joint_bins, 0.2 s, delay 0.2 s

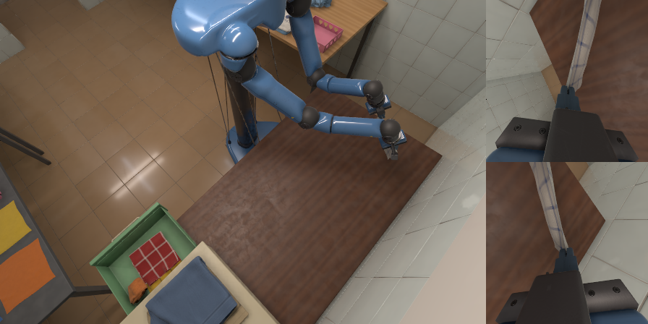R joints -16 47 59 15 -79 -114, 740 27 160, 34 36 -87, 67 56 49, 2. L joints -14 23 99 -22 -101 -45, 625 163 160, 42 27 -87, -66 -56 -50, 2. Torso joints 646. Base. Camera 551 -777 1232, -30 30 -90, 82 57 -8

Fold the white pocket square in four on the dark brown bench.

128 128 128 128 128 128 4 128 128 128 128 128 128 4 128 128 128 128
